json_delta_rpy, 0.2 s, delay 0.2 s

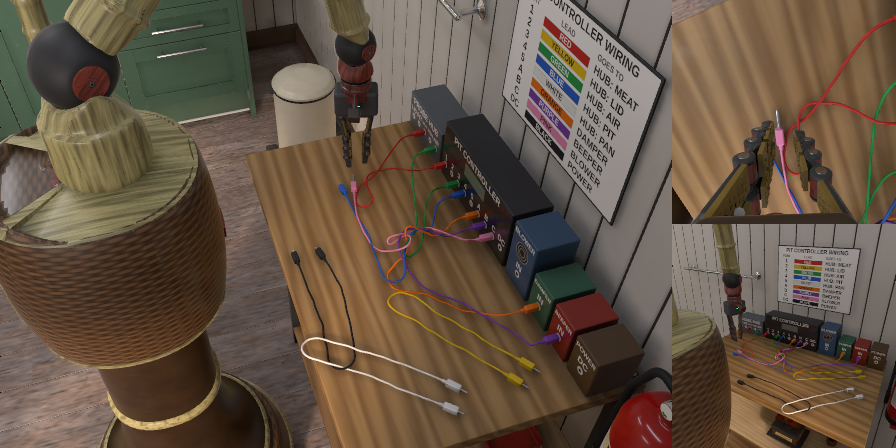R 536 200 85, 0 -1 -100, 95 -32 0, 22. Base. Camera 160 -952 1088, 19 68 -71, 96 -29 -3

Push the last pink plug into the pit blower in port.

{"arm": {"position": {"x": -0.3, "y": -0.1, "z": -10.3}}}
